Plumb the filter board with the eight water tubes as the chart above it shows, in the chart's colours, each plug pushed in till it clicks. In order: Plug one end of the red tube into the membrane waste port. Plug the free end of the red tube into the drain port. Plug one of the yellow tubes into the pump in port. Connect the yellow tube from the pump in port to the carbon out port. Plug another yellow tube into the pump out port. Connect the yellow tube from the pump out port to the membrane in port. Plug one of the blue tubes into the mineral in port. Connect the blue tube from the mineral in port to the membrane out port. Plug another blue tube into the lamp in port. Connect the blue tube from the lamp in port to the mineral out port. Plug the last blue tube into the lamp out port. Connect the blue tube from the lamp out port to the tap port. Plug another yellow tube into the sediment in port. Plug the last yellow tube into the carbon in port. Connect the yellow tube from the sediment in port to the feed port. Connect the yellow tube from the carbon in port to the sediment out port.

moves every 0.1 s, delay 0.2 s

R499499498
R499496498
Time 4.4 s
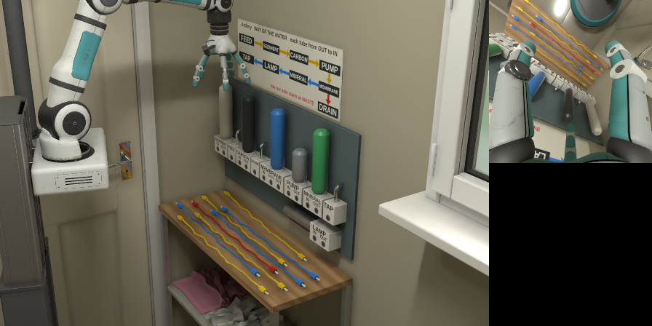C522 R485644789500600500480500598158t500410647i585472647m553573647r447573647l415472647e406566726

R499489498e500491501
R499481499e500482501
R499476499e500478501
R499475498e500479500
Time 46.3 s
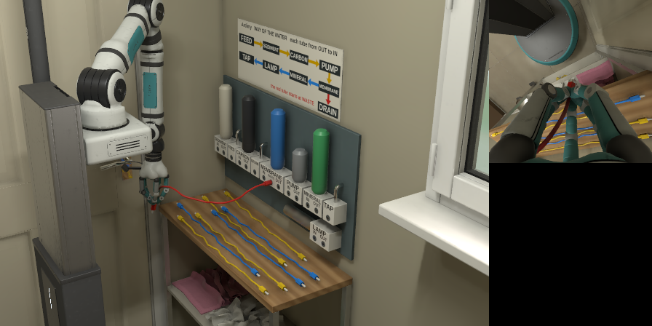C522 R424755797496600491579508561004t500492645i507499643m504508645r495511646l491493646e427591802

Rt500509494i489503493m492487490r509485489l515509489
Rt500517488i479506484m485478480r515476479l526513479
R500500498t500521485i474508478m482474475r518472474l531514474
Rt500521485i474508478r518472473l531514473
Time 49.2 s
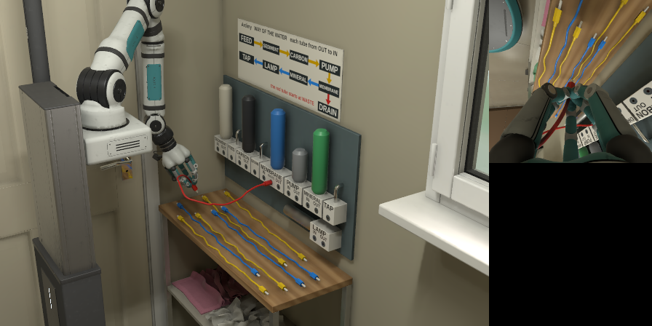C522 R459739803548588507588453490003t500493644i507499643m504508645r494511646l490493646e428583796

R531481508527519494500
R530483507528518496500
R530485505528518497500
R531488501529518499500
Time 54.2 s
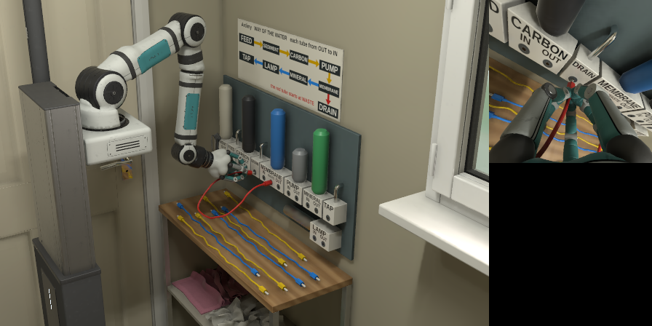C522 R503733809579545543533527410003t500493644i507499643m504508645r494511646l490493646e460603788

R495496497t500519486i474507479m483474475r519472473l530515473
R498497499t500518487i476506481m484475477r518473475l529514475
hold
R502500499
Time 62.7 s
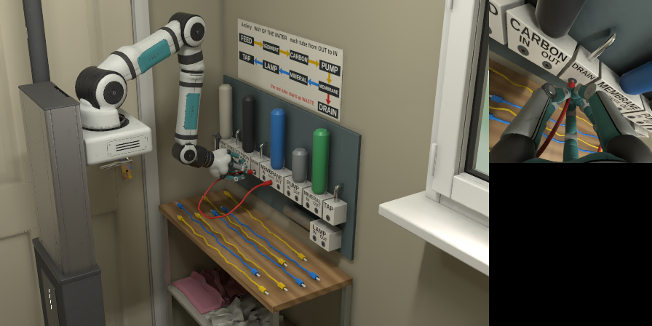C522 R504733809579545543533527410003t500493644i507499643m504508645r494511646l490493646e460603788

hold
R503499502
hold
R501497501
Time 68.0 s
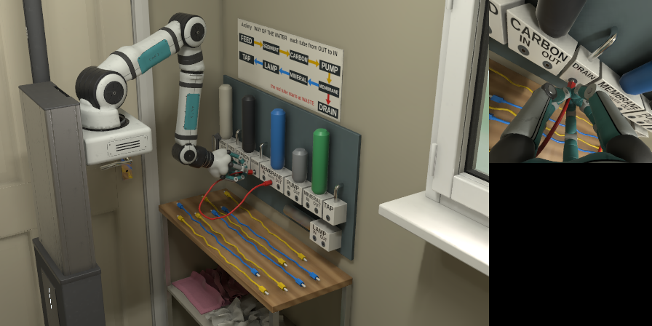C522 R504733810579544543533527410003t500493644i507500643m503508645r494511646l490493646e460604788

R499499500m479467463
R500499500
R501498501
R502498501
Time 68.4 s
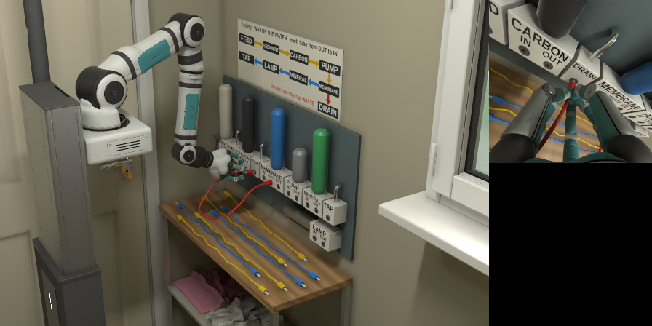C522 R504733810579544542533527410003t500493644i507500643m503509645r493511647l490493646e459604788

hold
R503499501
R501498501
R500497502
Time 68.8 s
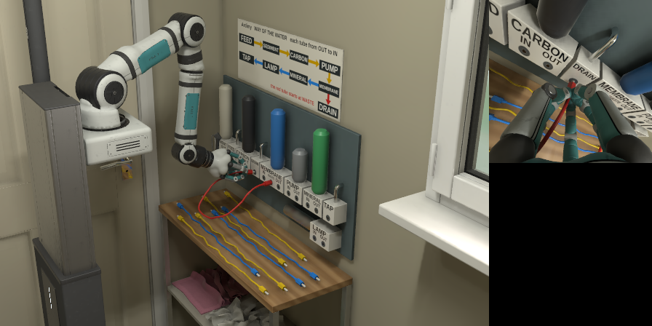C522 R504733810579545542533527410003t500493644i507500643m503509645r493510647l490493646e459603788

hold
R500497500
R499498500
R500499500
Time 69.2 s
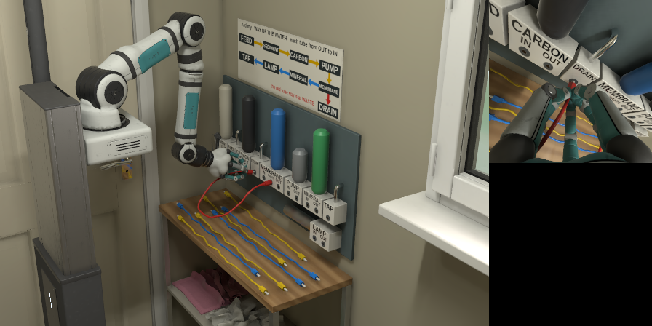C522 R504733810579545542533527410003t500493644i507500643m503509645r493510647l490493646e459603788

R502499500
Rr524466460
R503499501
R503498501
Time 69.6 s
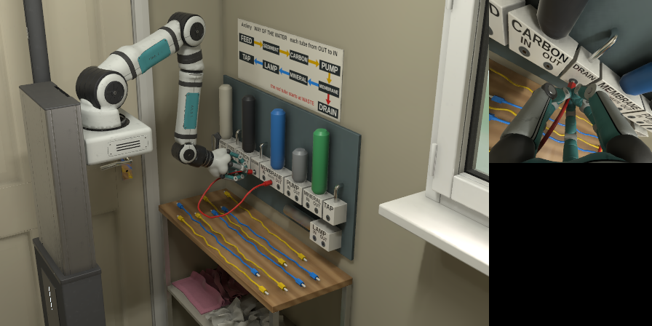C522 R504732810579545542533527410003t500493644i507500643m503509645r493510647l490493646e459603788

R502496500
hold
R501497499
R501496498
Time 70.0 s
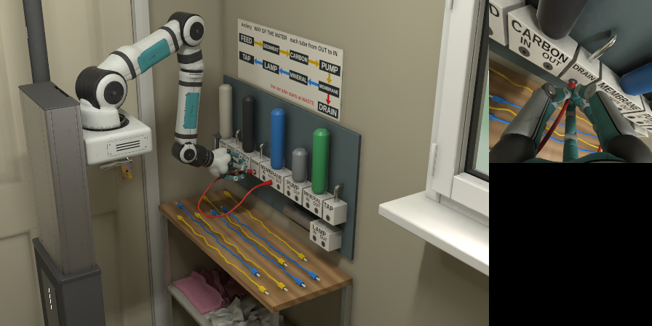C522 R504732810579545542533527410003t500493644i507500643m503509645r493510647l490493646e459603788

hold
R501497497
R500498497
R500498499
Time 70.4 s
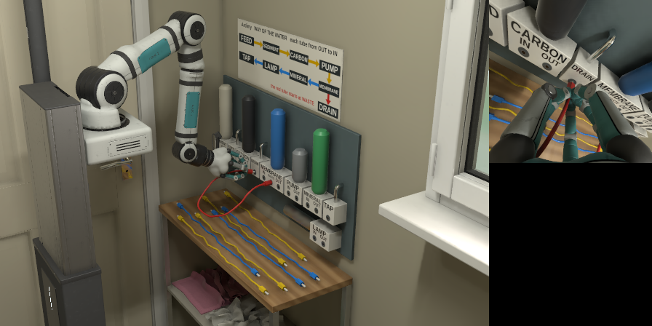C522 R504732810578545543533527410003t500493644i507500643m503508645r493510647l490492646e460602787

R501499500
R503499500
R503499501
R504499501
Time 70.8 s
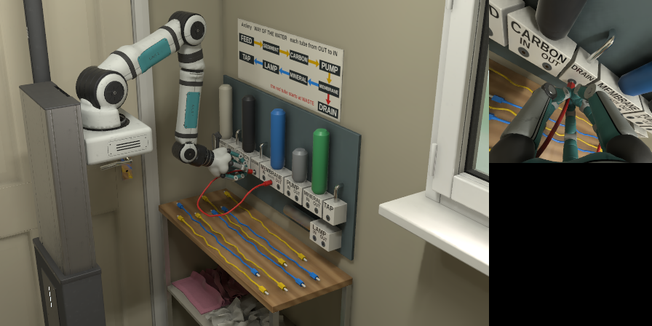C522 R504732810578545543534527410003t500493644i506500642m503508645r493510647l490492646e460602787

R504499499
R504500497
R503500497
R503500496
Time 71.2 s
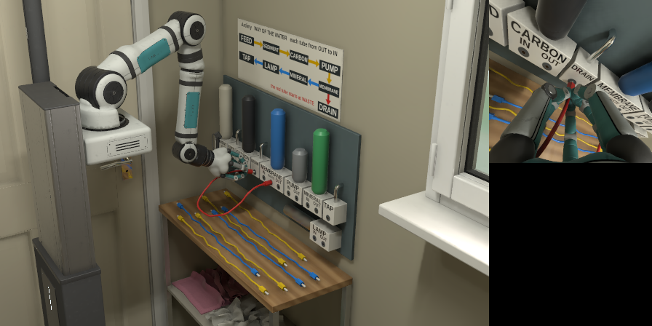C522 R504732810578545543534527410003t500493644i506500642m503508645r493510647l490492646e460602787

R502500497
R502500499
hold
R503500500
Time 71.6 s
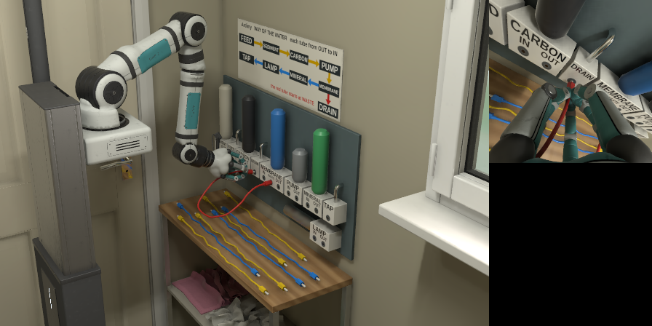C522 R504732809578545544534528410003t500493644i506500642m503508645r493510647l490492646e461603787

hold
hold
R503501498
R502500498
R502499500
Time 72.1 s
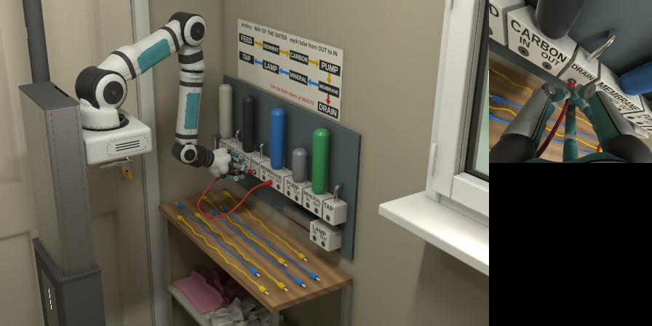C522 R504732809578545543534528410003t500493644i506500642m502508645r493510647l490492646e460603787

hold
R503499500
hold
R503500500
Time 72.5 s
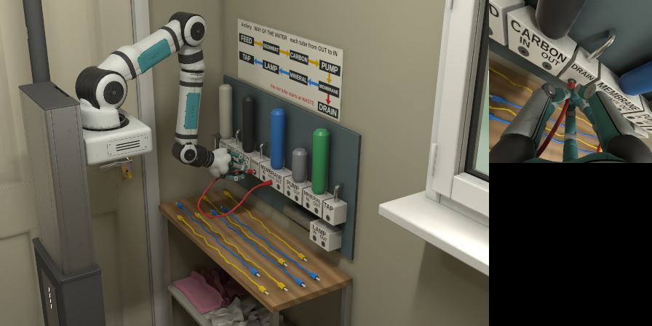C522 R504732809578545543534528410003t500493644i506500642m502508645r493510647l490492646e460603787

R502502498
R503502497
R503503497
R501502497
R501501499
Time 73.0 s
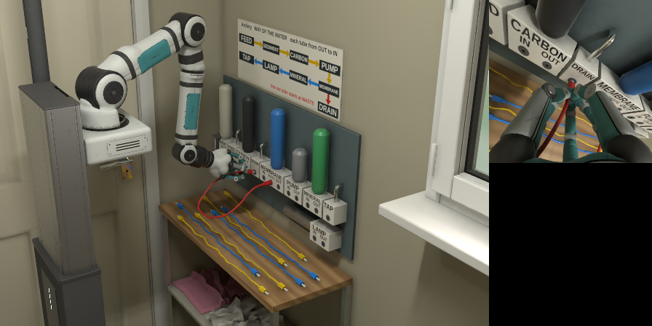C522 R504732809578544544534528410003t500493644i506500642m502508645r493510647l490492646e461603787

R501500500
R502500500i468509468
R503500500
hold
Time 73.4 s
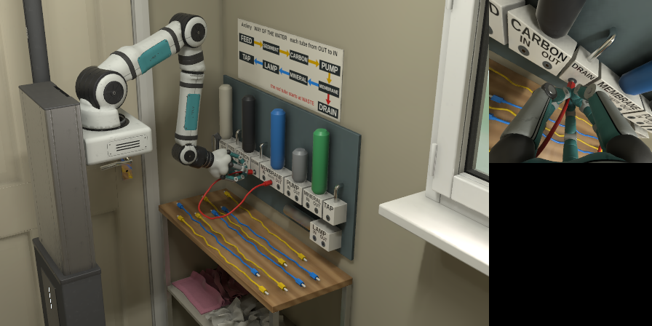C522 R504732809579544543534528410003t500493644i506500642m502508645r493510647l490492646e460603787

R502501499
R501502499
R501501500
R502500500
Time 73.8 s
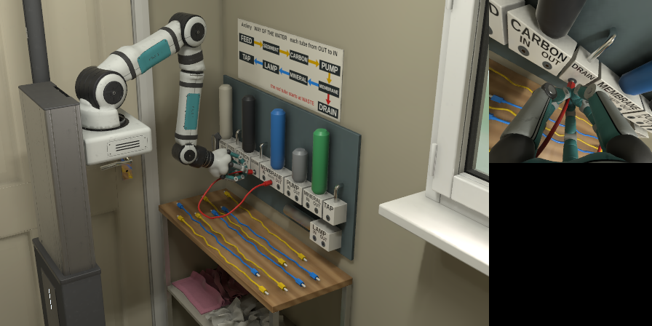C522 R504732809579544543534528410003t500493644i506500642m502508645r493510647l490492646e460603787

R503500501
hold
hold
R501502500
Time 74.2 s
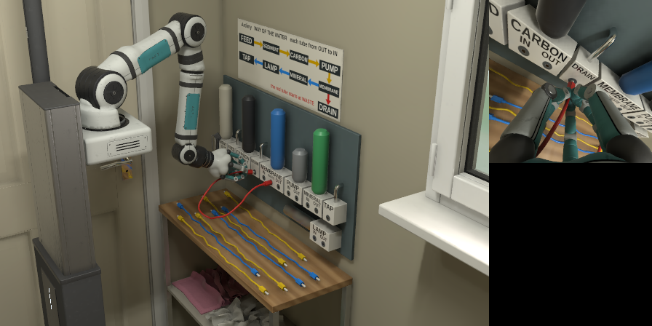C522 R504732810579544543534528410003t500493644i506500642m502508645r493510647l490492646e460603788

R501503500
R501503499
R500503499
R500501500
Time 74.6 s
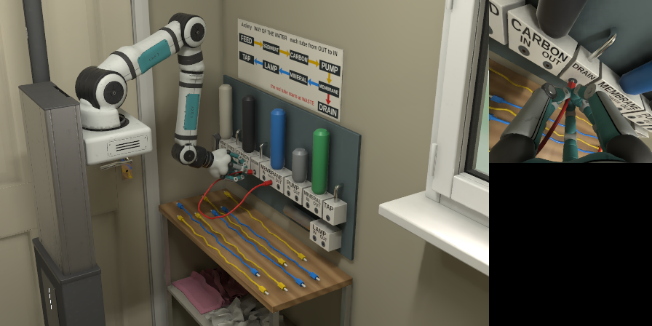C522 R504733810579544543534528410003t500493644i506500642m502508644r493510647l490492646e460604788

R501499500
R502499500
R502500501
hold
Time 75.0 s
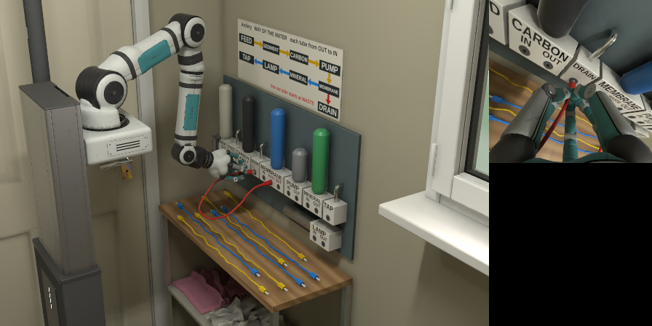C522 R504733810579544543534527410003t500493644i506500642m502509644r493510646l490492646e460604788

hold
R501501500
R500503500
hold
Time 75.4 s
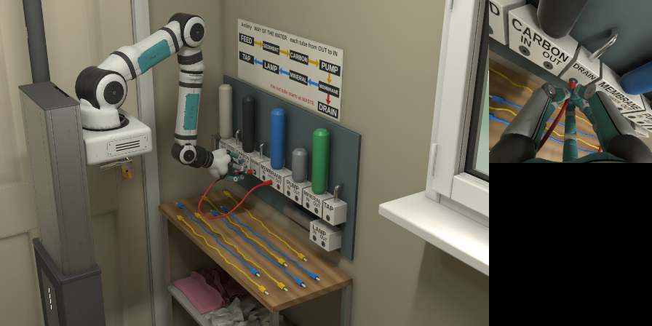C522 R504733810579544543533527410003t500493644i506500642m502509644r492510646l490492646e460604788

hold
R501501500
hold
hold
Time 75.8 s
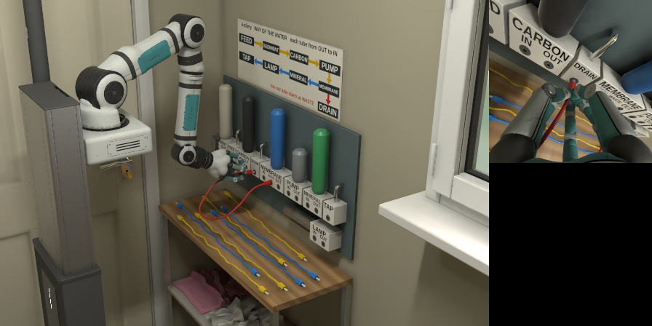C522 R504733810579544543533527410003t500493644i506500642m502509644r492510646l490492646e460604789

hold
R503501501
R504501502
R506501503
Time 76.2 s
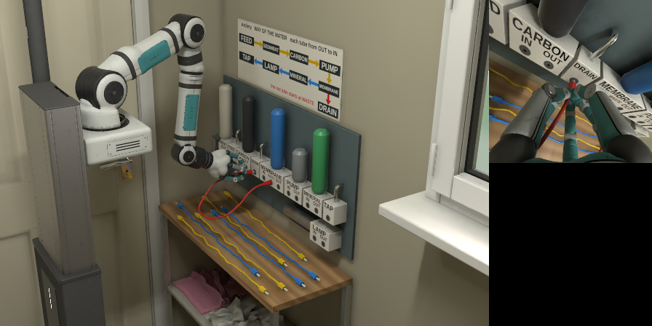C522 R504733810579544543533527410003t500493644i506500642m502509644r492510646l490492646e460604789

R507501504
R508501504
R508501504
hold
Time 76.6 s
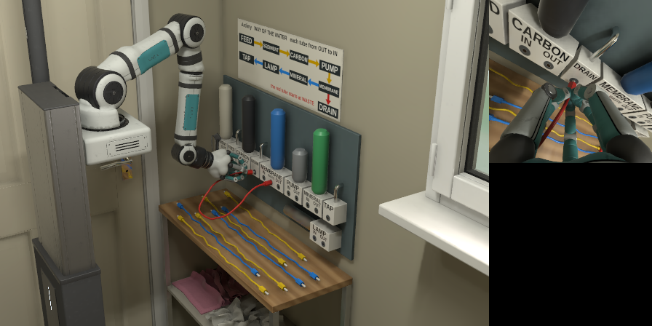C522 R504733810579544543533527410003t500493644i506500642m502509644r492510646l490492646e460604788

hold
R503501501
R498501498
R494502496
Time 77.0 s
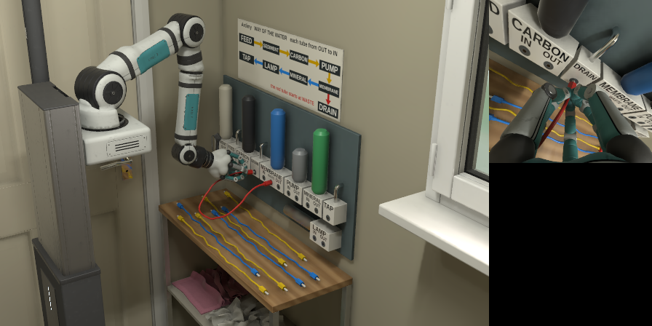C522 R504733810579544543533527410003t500493644i506500642m502509644r492510646l490492646e460604788

R491501494
R490500493
R492499494
Rt500521484i473507476m483471472r522471469l533517469
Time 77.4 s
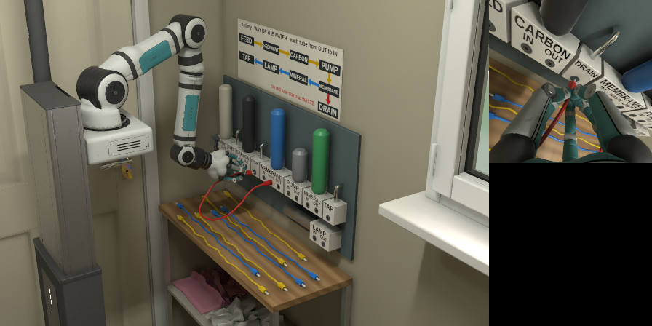C522 R502734809579544543534527410003t500493644i506500642m502508644r492510646l490492646e459605789

R499500498t500518487i477506482m486475478r519474475l529515475
Ri477506481m486475477
hold
hold
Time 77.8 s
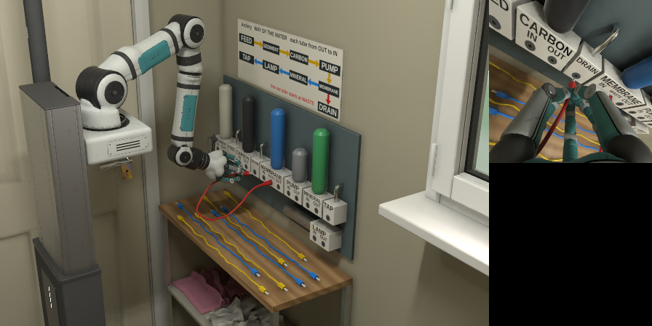C522 R500734808579544543534527410003t500493644i506500642m502509645r492510647l491492646e459605789

hold
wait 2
R499498496500497500500
R500496494500495500500
R504497496500496501500
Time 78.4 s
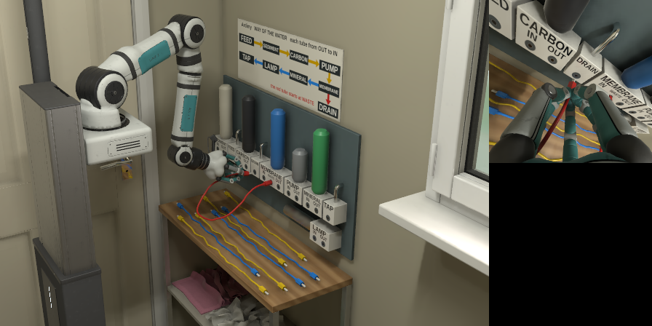C522 R500734808579544543534527410003t500493644i506500642m502509645r492510647l491492646e459605789

R507500501
R506502502
R504502501
R504502500
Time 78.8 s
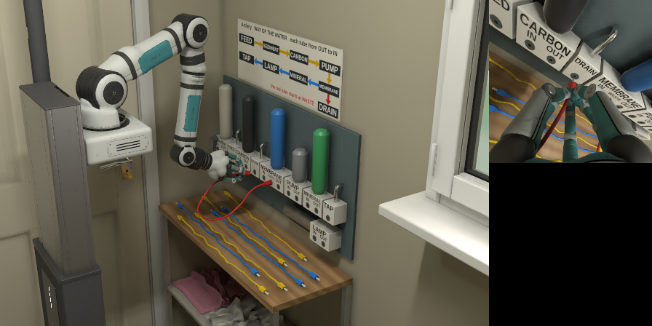C522 R502733808576545547538528412003t500493644i506500642m502509645r492510647l491492646e462604786

R503501499
R503500499t500519485i475506479m485474475r521472472l530516473
R504500500t500522483i472507475m483471471r523470467l533518468
R504499501t500525480i469508471m481468466r525467462l536519463
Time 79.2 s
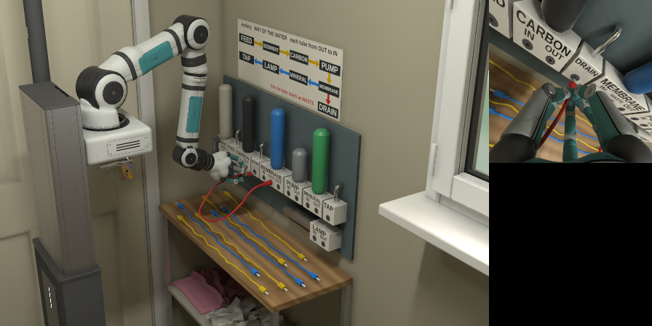C522 R503734808576545547538527412003t500493644i506500642m502509644r492510647l491492646e463605785

R505499502t500526479i468509469m480467464r525466460l537519461
R506499503
R508498503
R509499504
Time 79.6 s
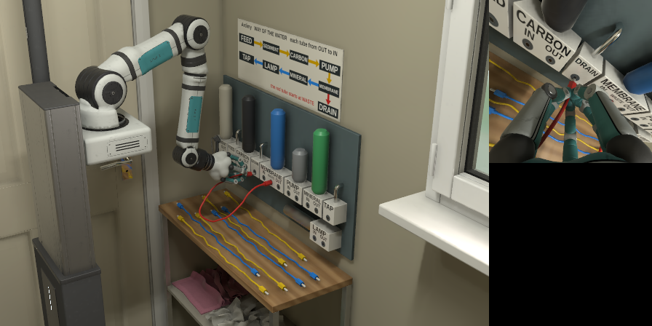C522 R503734808576545547538527412003t500493644i506500642m502509644r492510647l491492646e463605785

R511499505
hold
hold
R511500505
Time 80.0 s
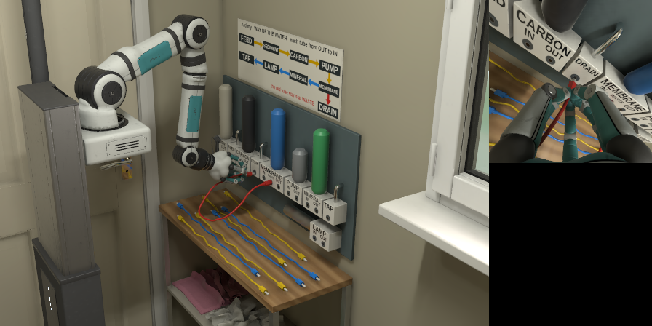C522 R503734808575546547538527412003t500493644i506500642m502509644r492510647l491492646e463604785

hold
hold
R506498503
R501497500
R498498498
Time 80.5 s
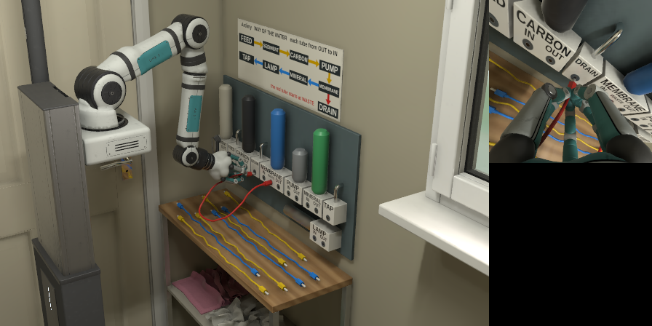C522 R503734808575546547538527412003t500493644i506500642m502509644r492510647l491492646e463604785

R495498496
R494497496
R495496497t500521483i473507476m484471471r522470468l532517469
Rt500518487i477505481m486475477r520474474l528515475
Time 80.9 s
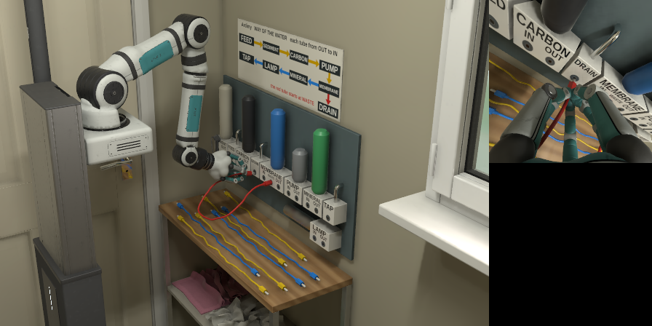C522 R502734808576545547538527412003t500493644i506500642m502509644r492510647l491492646e462604786

R500498500
R502500500t500518487
R503500499
R502501499
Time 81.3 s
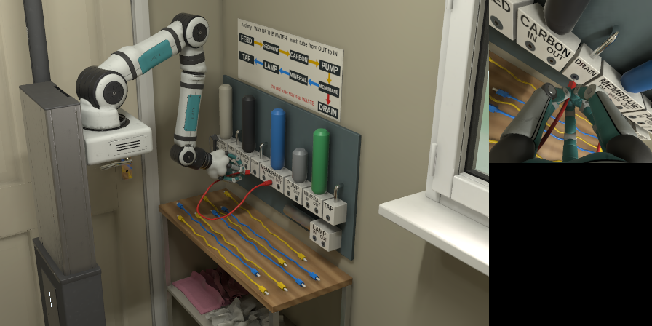C522 R502733808576545547538527412003t500493644i506500642m502509644r492510647l491492646e462603786

R502501499
R502502499
R502501499
R502500499
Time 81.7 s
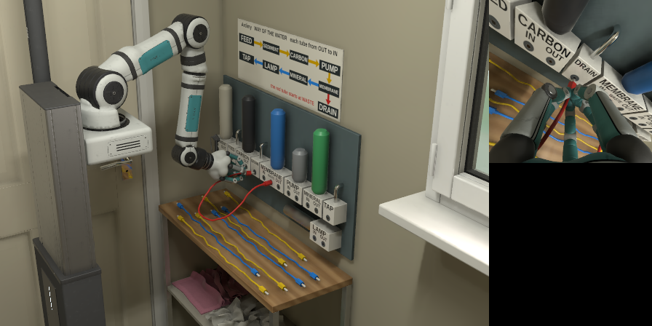C522 R503733808576545547538527412003t500493644i506500642m502509644r492510647l491492646e462604785

R502499500
Rt500521484i474507477m484472473r522471469l532517470
R502498501t500523482i471508473m482469469r524468465l535518466
R504498502t500526479i468508469m481467464r526466460l537519461
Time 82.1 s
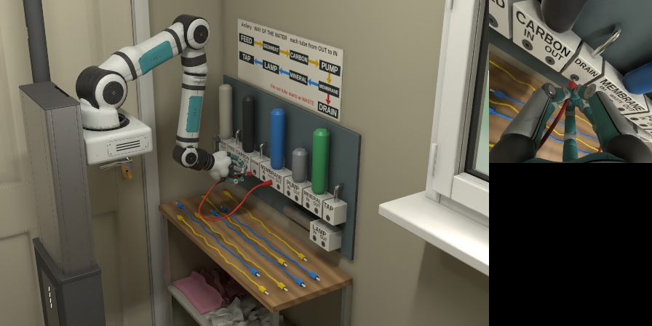C522 R503734808576545547538527412003t500493644i506500642m502509644r492510647l490492646e463605785

R505498502
R507498503
R509498504
hold
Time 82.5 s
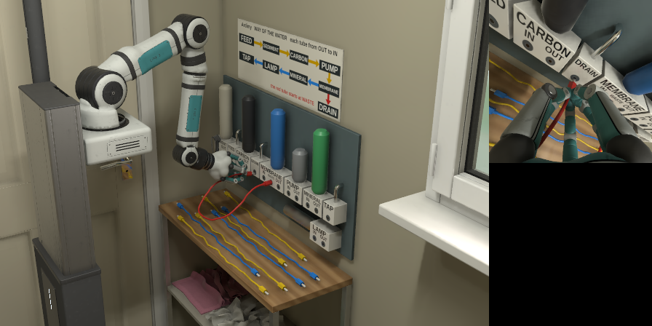C522 R503734808576546547538527412003t500493644i506500642m502509644r492510647l491492646e463604785

hold
Ri468508468
hold
R508499503
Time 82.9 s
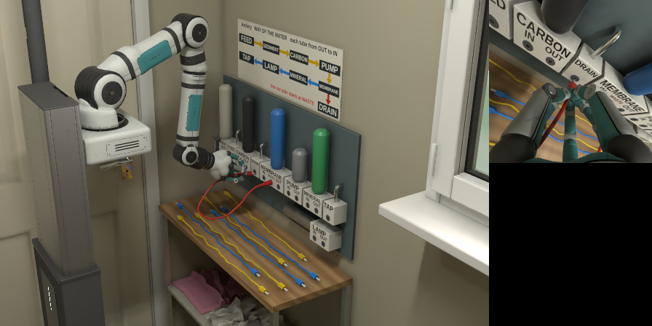C522 R503734809575546547538527412003t500493644i506500642m502509644r492510647l491492646e463604785

R505499502
R501499499
R498499497
R496499496
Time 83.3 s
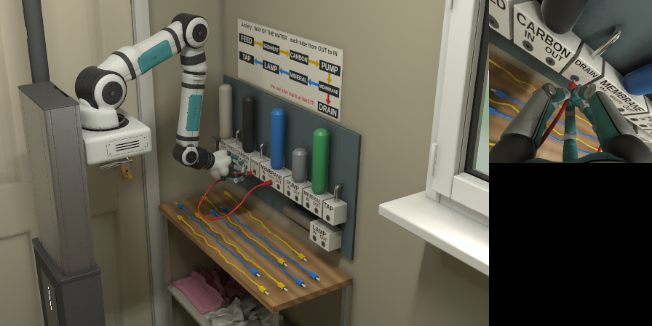C522 R503734809576546547538527412003t500493644i506500642m502509644r492510647l491492646e463604785

Rt500521483i473507476m484471471r522470468l532517469
R497499497t500518487i477505481m486475477r520474474l528515475
hold
hold
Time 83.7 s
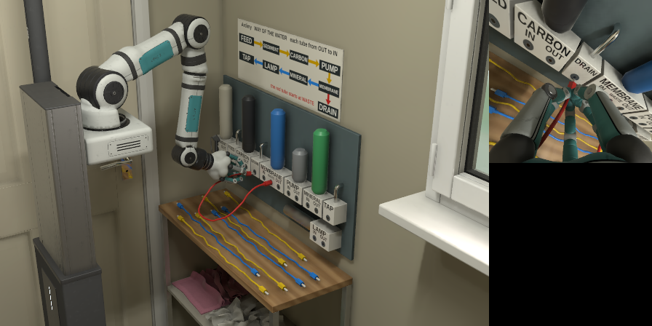C522 R502734808576545547538527412003t500493644i506500642m502509644r492510647l491492646e463604785

Rt500518487
R500499499
R501499500
R502499500
R503499500
